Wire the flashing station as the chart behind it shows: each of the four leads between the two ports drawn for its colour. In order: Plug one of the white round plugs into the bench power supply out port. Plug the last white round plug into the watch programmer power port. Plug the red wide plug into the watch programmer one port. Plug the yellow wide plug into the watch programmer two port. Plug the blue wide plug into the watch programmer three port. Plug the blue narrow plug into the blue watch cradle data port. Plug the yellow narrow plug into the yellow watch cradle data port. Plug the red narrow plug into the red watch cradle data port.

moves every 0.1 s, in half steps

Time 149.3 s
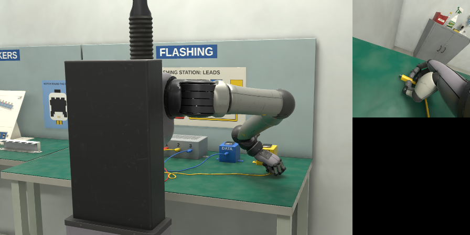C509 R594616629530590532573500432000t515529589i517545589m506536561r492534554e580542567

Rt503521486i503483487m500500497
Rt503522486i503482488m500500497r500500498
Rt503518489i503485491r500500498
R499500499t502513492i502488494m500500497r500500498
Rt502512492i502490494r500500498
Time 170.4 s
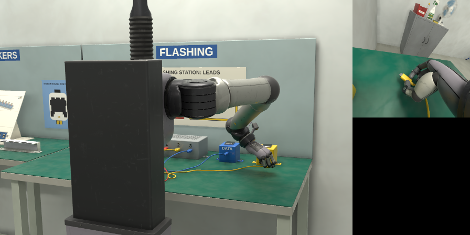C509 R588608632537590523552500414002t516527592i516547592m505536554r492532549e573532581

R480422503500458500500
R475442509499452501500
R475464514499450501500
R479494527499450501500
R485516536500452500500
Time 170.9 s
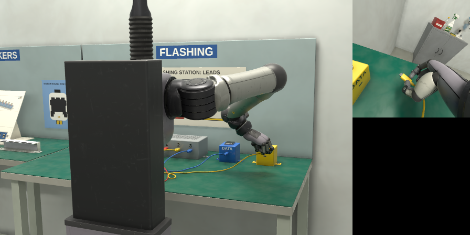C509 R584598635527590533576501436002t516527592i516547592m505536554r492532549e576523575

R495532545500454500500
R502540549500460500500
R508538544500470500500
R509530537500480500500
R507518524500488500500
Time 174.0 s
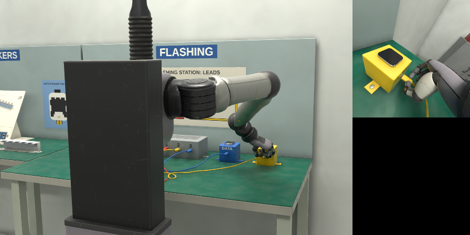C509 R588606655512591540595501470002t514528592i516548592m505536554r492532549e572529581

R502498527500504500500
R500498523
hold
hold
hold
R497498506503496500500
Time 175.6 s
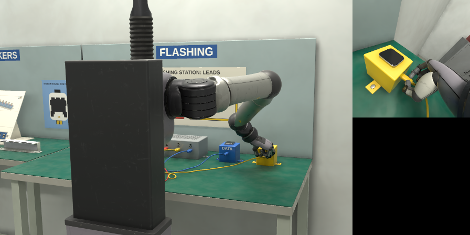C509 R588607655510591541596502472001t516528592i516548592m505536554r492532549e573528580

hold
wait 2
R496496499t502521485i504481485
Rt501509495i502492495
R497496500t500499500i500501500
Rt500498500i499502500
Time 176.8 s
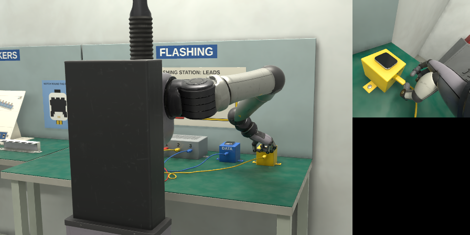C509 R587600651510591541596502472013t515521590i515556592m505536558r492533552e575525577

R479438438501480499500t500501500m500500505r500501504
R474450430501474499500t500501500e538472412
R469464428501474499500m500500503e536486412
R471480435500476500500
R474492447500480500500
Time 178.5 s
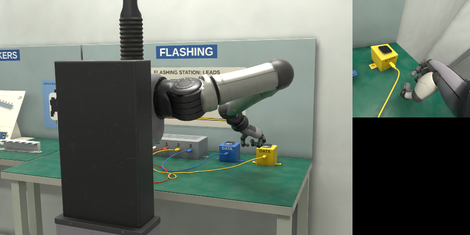C509 R573592637502590543600501493012t515522590i514557592m505536562r492534555e574519560

B501550501
B501556500
B500562500
B501566500
B501569501
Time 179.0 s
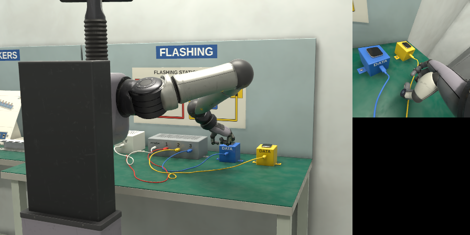C509 R543592650502590543600501493012t515522590i514557592m505536562r492534555e546519572

B501571501
B500571500
B501571500
B501569501
B501566501
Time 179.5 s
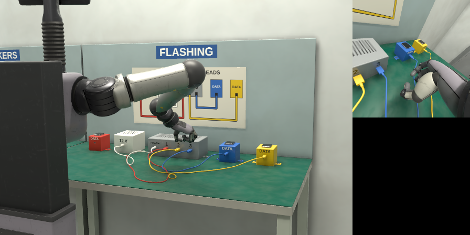C509 R508592666502590543600501493012t515522590i514557592m505536562r492534555e511519587

B500562500
B500557500
B500551500
B501544500
B501536500
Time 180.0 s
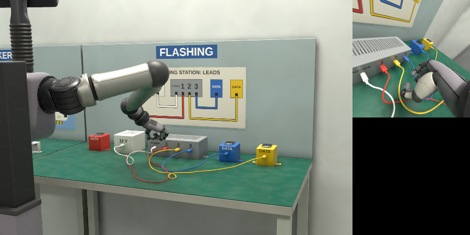C509 R481591677502590543600501493012t515522590i514557592m505536562r492534555e484519598

B500527501
B500519501
B500510500
hold
hold
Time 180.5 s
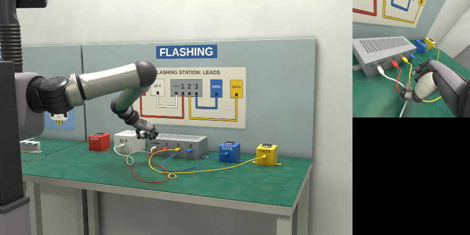C509 R472592681502590543600501494012t515522590i514557592m505536562r492534555e476519602

hold
hold
hold
R486496503i500499500
R475496506500496500500t500504499i501496499m500500499
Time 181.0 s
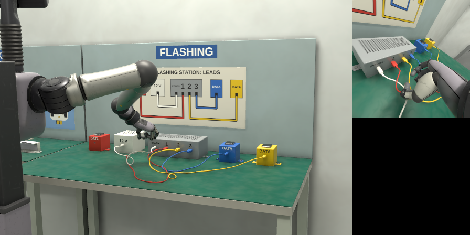C509 R473592681502590543600501494012t515522590i514557592m505536562r492534555e476519602

R455498512500492500500t500501500i500499500m500501500
R441500518500486500500t500504499i501496499m500500499
R427508524501480499500t500499501i500501501m500500501
R420516531501474499500i500501500
R421530535501472499500
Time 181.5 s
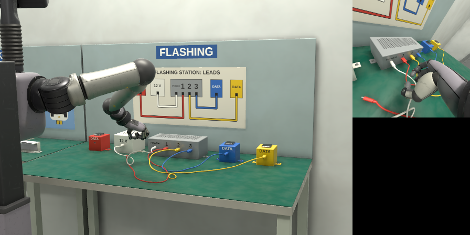C509 R461593685498590543600501504009t515524590i515555592m505536562r492534555e474518609

R431542539501470499500
R448550536501472499500
R464552532500476500500
R476546524500482500500
R485536519500486500500
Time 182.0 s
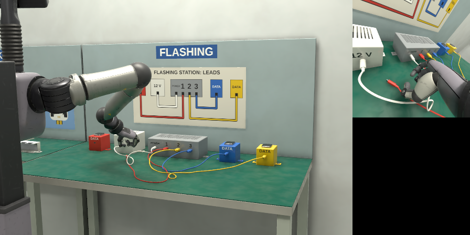C509 R450602692490590542598500522010t515523591i515556591m505536563r492534555e470522619

R492524511
hold
hold
hold
hold
R495510511e497514509
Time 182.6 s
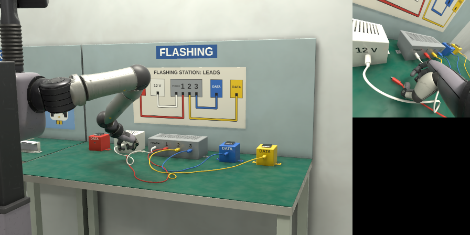C509 R450605693489590542597500526010t515523591i515556591m505536563r492534555e469523620

R493522521501502499500
R492538528501504499500
R492546528
R492546520500504500500
R495536511
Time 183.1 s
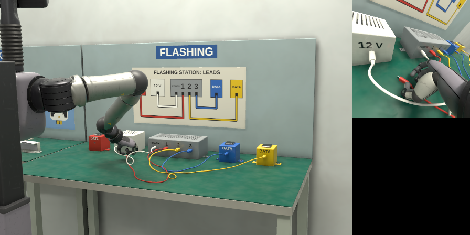C509 R449613698490590542597500524010t515523591i515556591m505536563r492534555e466529626

R496522504
hold
hold
hold
hold
Rt500505499i500495500
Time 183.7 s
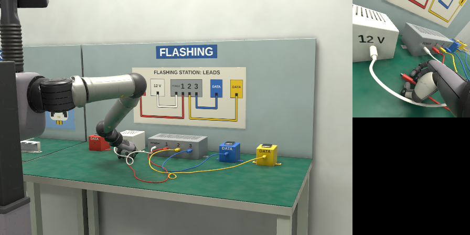C509 R448616699490590543597500523010t515523591i515556591m505536563r492534555e465531627

hold
Rt500505500
Ri501495500
Ri501495500
Rt500497500
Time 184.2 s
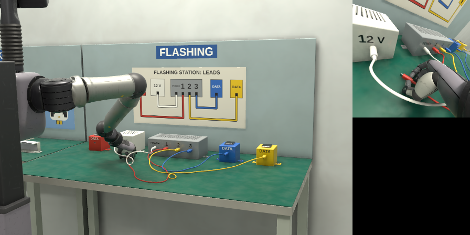C509 R448616699490590543597500523001t515528591i516548592m505536563r492534555e465531627

Rt499496500i500495500
Rt500503498i500496498m500500499
Rt501515492i502489492m500500498r500500498
Rt503524486i504482485m500500497
Rt504524484i505480483m500500497r500500497
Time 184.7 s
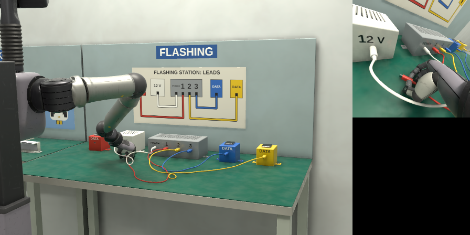C509 R448616699490590543597500523000t514529590i516545591m505536561r492534554e465531627

Rt504524484m500500497
Rt504524483i505478481m500500497r500500498
Rt504525483r500500498
Rm500500497r500500498
hold
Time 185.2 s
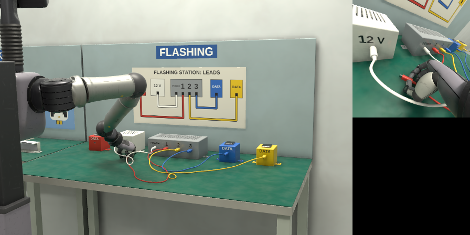C509 R448616699490590543597500523000t514530591i516546592m505536556r492534550e465531627

Rt505525481i506476479m500500498r500498499
hold
hold
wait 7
R497486500501500501500
R496472501501502504500
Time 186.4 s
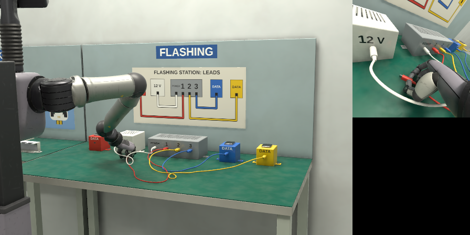C509 R448615699490590543597500523000t514530591i516546593m505536555r492532550e465531627

R489454503503508517500
R482444504502512530500
R470444507502516538500
R462446510502518544500
R454454513502518544500
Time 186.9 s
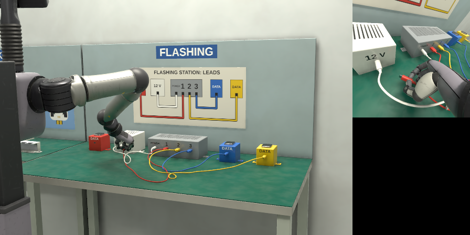C509 R444605700477586545597519515000t514530591i516546593m505536555r492532550e468526623

R446458515503518545500
R439466516502518544500
R435472518501518545500
R430480521501518545500
R427484524503518545500e495518511
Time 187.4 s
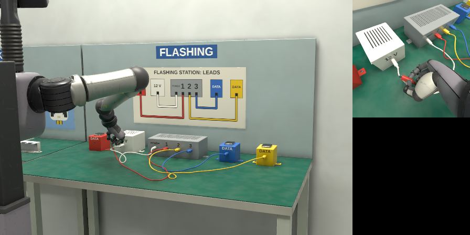C509 R432598704457574551587549503000t514530591i516546593m505536555r492532550e467525623

R425490525503518545500e490526519
R424494527503518545500
R425498528502518544500
R425504531502520544500
R427508532502520544500
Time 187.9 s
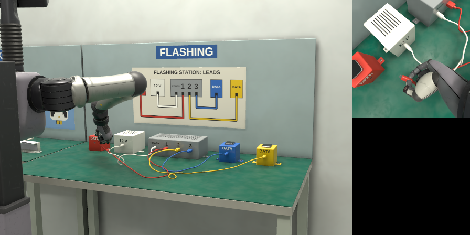C509 R416597710443557559567574494000t514530591i516546593m505536555r492532550e465530628

R431512533503518545500
R438516532503518545500
R442518533503518545500
R451522533501518545500
R457524536502518544500
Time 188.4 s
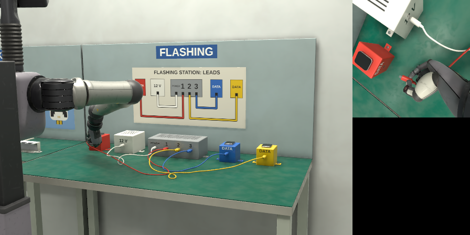C509 R403600717436537568539591488000t514530591i516546593m505536555r492532550e461538632

R468528536502518544500
R476528536502518544500
R488528533502516538500
R496524530503514528500
R500516520502508516500
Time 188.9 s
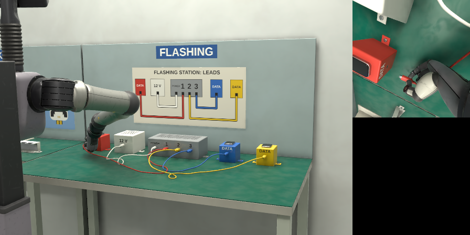C509 R399605725437517576510598486000t514530591i516546593m505536555r492532550e457548634

R502508513502504507500
hold
hold
hold
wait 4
R504500510499502501500
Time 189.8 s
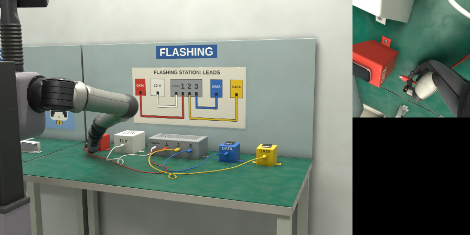C509 R399606726438515577507599486000t514530591i516546593m505536555r492532550e457550634

R509502520497504503500
R512502528
R510500530
R509500525
R507500521
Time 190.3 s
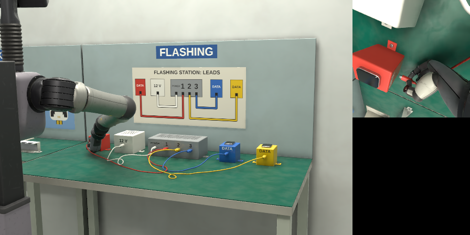C509 R402606731439515578505599485000t514530591i516546593m505536555r492532550e454552636

R506498517
R506498514499502499500
R506496511497502500500
R504496510
R504496510
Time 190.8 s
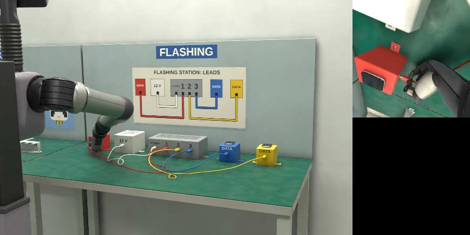C509 R403607733439516578505598483000t513530591i515546593m505536555r492532550e452553637

hold
hold
hold
hold
hold
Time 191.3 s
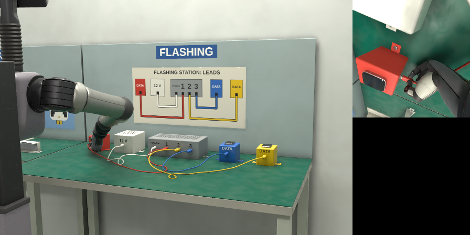C509 R403607734439516578505598483000t512531590i515546593m505536555r492532550e452553637

R504496510499500501500
R506496514496500501500
R509496517494502503500
R512494520494502503500
R512494522494502503500
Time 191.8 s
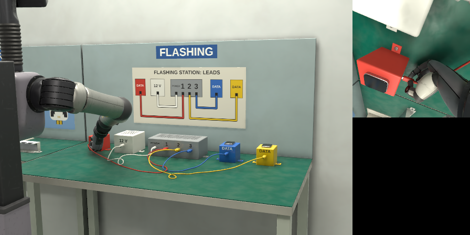C509 R404606735439518577503598480000t510532589i515547594m505536555r492532550e450553638

R512494522496502501500
R509494520
hold
R510496515500502500500
hold
hold
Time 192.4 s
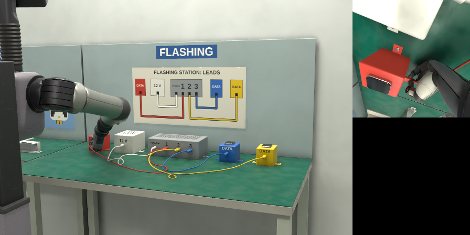C509 R404606736439520577502597477000t510532589i515547594m505536555r492532550e449554639

hold
R503498506506500497500
R497500497510500496500
R494500492511500497500
R494500489508500497500
hold
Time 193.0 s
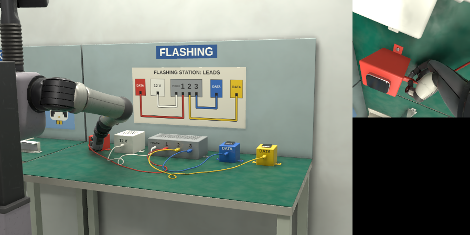C509 R404606735440517578504598482000t511532590i515547594m505536555r492532550e451553638

R494498492
hold
hold
hold
R497498494t504513492i503485490
R497496497t499500500i500499500
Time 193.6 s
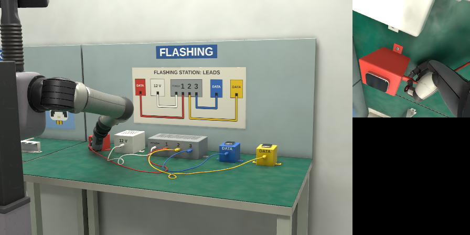C509 R403606735440516578505598483000t512531590i516546594m505536555r492532550e452553637

Rt500498500i500501500
R499494496t500497500i500503500
R505492489t500496499i500504499
R514490477t500495500i499507499m500500502r500500502
R522482463t501497501i499506498m500500504r500501504
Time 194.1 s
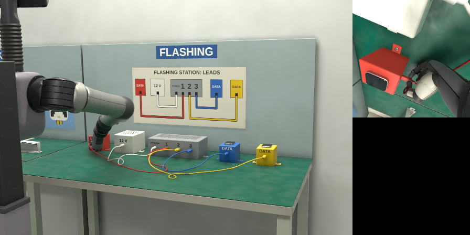C509 R404605733440517578505598483004t512527589i515551594m505536555r492532550e453552636

R526472450500498497500t502499501i500503498m500500505
R523456445498498490500i500499499m500500505r500501503
R515442442494496480500i500498499r500501502
R503432445490496470500m500500502r500501502
R495428448488494463500e520428488
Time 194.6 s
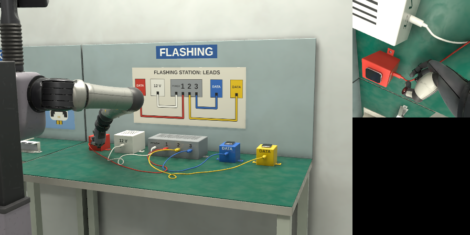C509 R409598724440522577511598481006t514526590i515553592m505536561r492533554e462542630

R488424452487494459500m500501501
R481422454487494456500
R477420455485494455500
R471424455485494455500
R468432455485494458500
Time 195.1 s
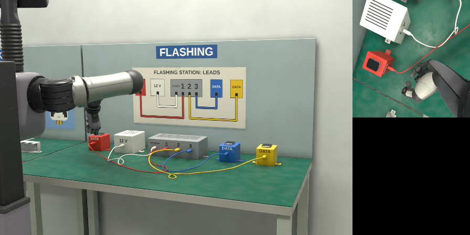C509 R406582713448548571542587473006t514526590i515553592m505537562r492534555e462527631

R468440458487494462500
R473452462488494466500
R478464468490496473500
R487480479494498483500
hold
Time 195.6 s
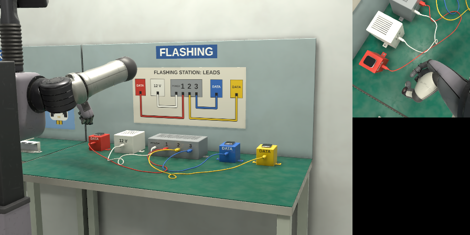C509 R401573705458563565561573468006t514526590i515553592m505537562r492534555e456516634

R496496496
hold
hold
hold
hold
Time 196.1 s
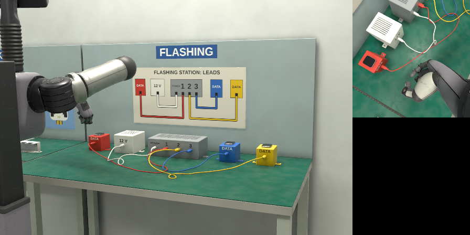C509 R401573705459564565562572468006t514526590i515553592m505537562r492534555e456516634

hold
hold
hold
hold
hold
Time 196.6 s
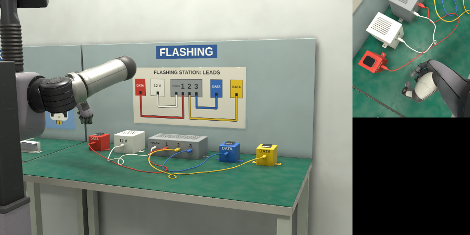C509 R401573705459564565562572468006t514526590i515553592m505537562r492534555e456516634

done
